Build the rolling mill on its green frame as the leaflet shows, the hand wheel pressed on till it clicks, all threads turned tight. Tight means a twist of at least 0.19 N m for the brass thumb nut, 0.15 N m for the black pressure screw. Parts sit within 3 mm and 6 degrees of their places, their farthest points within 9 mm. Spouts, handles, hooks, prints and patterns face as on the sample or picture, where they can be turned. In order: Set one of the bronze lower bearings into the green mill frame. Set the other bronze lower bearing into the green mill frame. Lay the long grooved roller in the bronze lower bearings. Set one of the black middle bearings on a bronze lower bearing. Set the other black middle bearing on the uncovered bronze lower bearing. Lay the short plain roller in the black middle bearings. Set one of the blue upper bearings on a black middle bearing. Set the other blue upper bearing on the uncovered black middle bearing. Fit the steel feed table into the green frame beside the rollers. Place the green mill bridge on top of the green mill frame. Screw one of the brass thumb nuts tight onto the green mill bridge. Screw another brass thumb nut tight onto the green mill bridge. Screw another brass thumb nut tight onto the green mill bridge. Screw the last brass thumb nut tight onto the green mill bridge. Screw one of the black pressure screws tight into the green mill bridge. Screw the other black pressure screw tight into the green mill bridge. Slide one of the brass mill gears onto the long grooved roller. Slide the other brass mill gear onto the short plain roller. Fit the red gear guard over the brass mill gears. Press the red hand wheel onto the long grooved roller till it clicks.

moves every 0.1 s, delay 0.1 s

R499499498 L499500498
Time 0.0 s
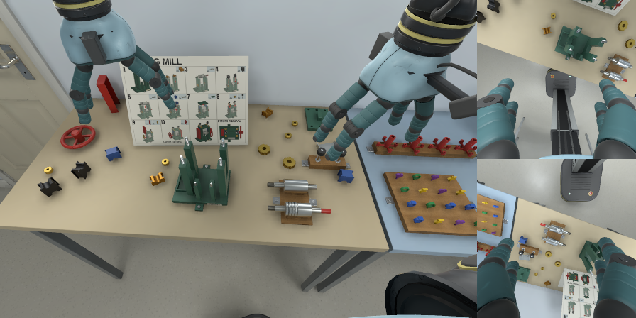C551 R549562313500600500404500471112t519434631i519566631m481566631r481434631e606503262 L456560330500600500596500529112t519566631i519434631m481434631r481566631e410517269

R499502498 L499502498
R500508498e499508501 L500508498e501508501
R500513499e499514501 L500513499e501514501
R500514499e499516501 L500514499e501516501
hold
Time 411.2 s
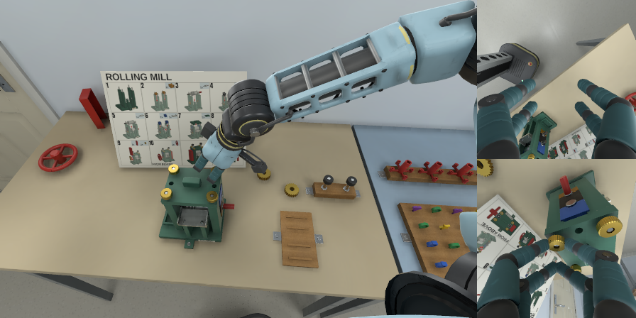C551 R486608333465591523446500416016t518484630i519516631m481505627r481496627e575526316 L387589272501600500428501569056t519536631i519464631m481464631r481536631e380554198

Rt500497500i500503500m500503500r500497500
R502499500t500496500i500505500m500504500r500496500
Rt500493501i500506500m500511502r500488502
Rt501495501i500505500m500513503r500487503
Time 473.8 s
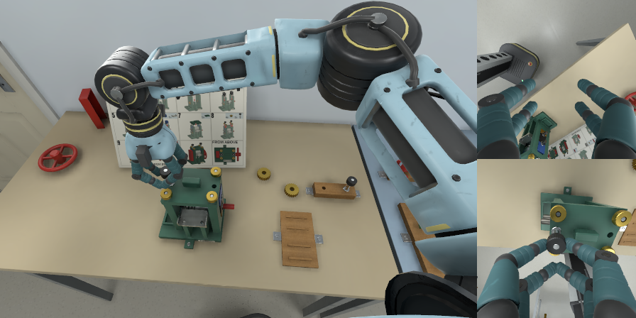C551 R463601320500600491600500501017t518483630i519516631m481504626r481495626e538535318 L387588271501600500428501569056t519536631i519464631m481464631r481536631e380554198

R497498500500530501500
R497498500500531501500
R496499501500532500500
R496499501500532500500
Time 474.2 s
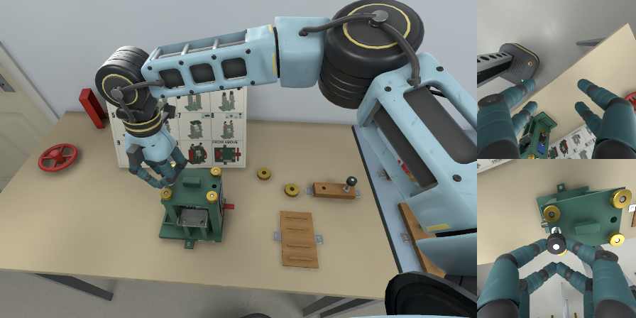C551 R461601320497600491596500471017t518483630i519516631m481504626r481495626e539534318 L387589271501600500428501569056t519536631i519464631m481464631r481536631e380554198

R497499501501531500500t501534480i500451458r500534470
R497499502501531500500
R497499502501531500500
R498499503500532500500
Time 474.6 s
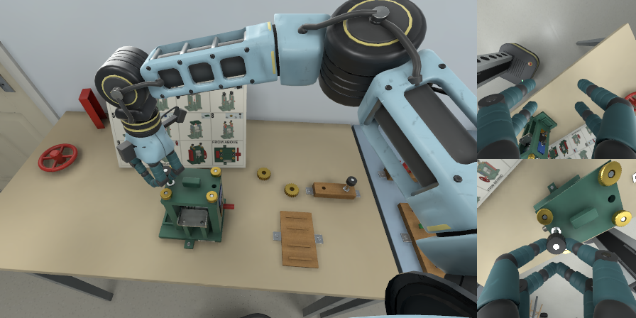C551 R460601321495600493580500440017t519483630i519516631m481504626r481495626e538533317 L387588271501600500428501569056t519536631i519464631m481464631r481536631e380554198

R498498503500532501500
R498498503500532501500
R499498503500531500500e498492497
R499499503500526500500
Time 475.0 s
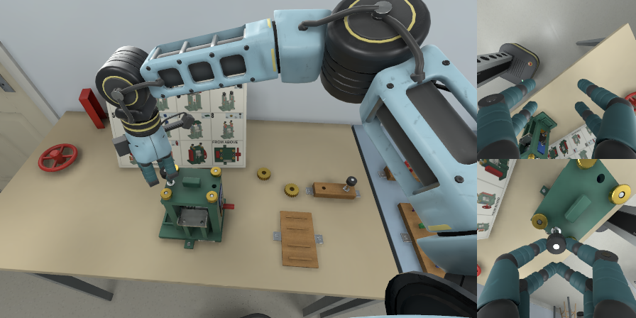C551 R459601322493600495555500416017t518483630i519516631m481504626r481495626e538532317 L387589272501600500428501569056t519536631i519464631m481464631r481536631e380554198

R500499502500520500500
R501499499500500500500
hold
hold
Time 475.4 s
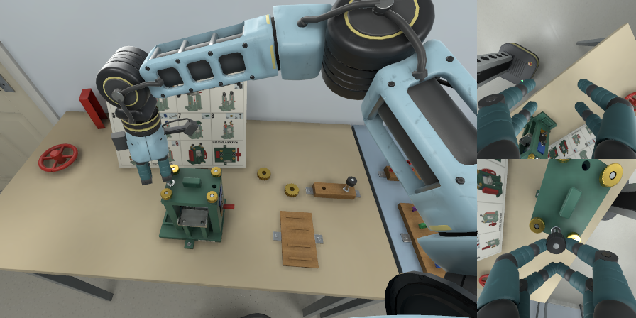C551 R458601323492600496536499407017t518483630i519516631m481504626r481495626e538530316 L387589272501600500428501569056t519536631i519464631m481464631r481536631e380554198

hold
hold
hold
R501499500500503500500
R501499500500506500500
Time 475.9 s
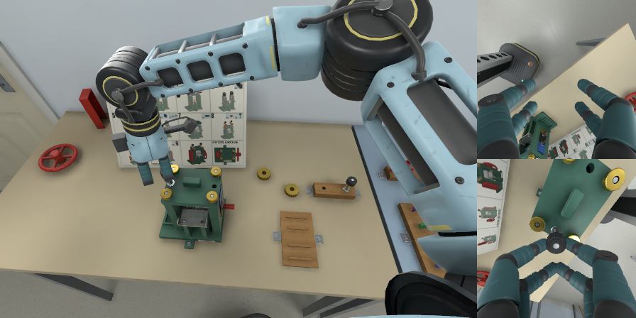C551 R458601322492600495541499409017t518483630i519516631m481504626r481495626e538531316 L387589272501600500428501569056t519536631i519464631m481464631r481536631e380554198

hold
hold
hold
hold
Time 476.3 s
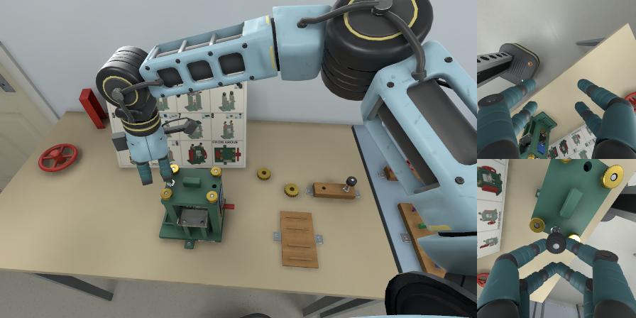C551 R458601323492600495538499407017t518483630i519516631m481504626r481495626e538531316 L387589272501600500428501569056t519536631i519464631m481464631r481536631e380554198

Rt501527486i500459471m500472479r500528479
Rt500510496i500484493m500490494r500511494
Rt500499500i500501500m500501500r500499500
Rt500497500i500503500m500503500r500497500
Rt500495500i500504500m500504500r500495500
Rt501491501i500508500m500513503r500487503
Rm500515504r500485504
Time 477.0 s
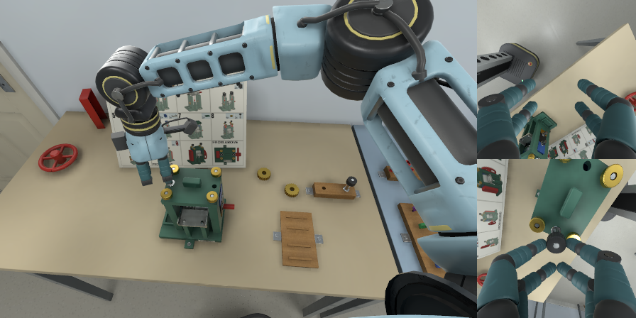C551 R458601323492600496537499407026t518479630i519521631m481509627r481491626e538530316 L387589272501600500428501569056t519536631i519464631m481464631r481536631e380554198

Rt501497501i500504500m500514504r500487504
Rm500509502r500491502
Rm500505501
hold
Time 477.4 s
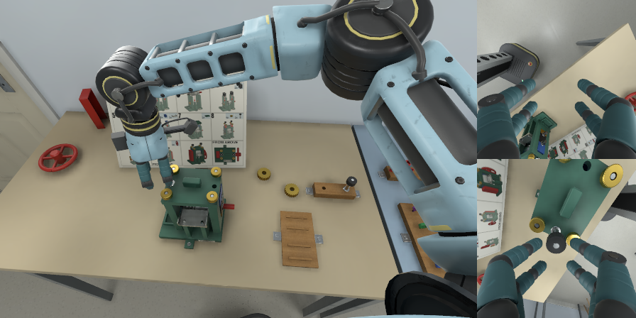C551 R458601323492600496537499407036t519474631i519526631m481523631r481477631e538530316 L387589272501600500428501569056t519536631i519464631m481464631r481536631e380554198

hold
Rm500501500
Rm500501500r500499500
hold
hold
hold
R502500499
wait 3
R502489500t500499500i500501500m500502500r500499500
R507478500
R526471503501498500500m500501500
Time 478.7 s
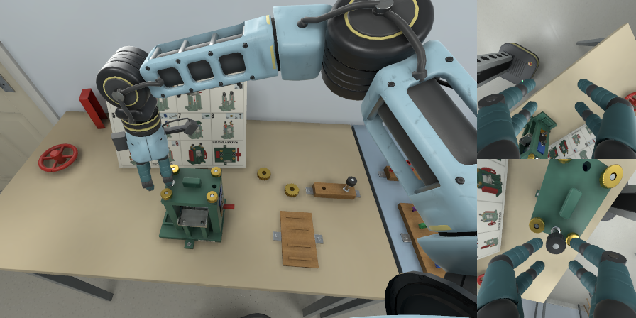C551 R459601323492600496537499407036t519474631i519526631m481526631r481474631e538530316 L387589272501600500428501569056t519536631i519464631m481464631r481536631e380554198

R548472505500495500500
R566477508500492500500
R577483509500490500500
R582487509500490500500
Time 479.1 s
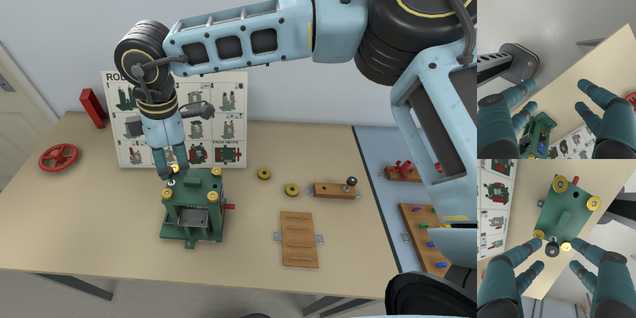C551 R470593325492600496540500408037t519473631i519527631m481527631r481474631e550525317 L387589272501600500428501569056t519536631i519464631m481464631r481536631e380554198

R584490509500489499500
R584493509500489499500
R584495509500489499500e572508479
R585498509500489499500
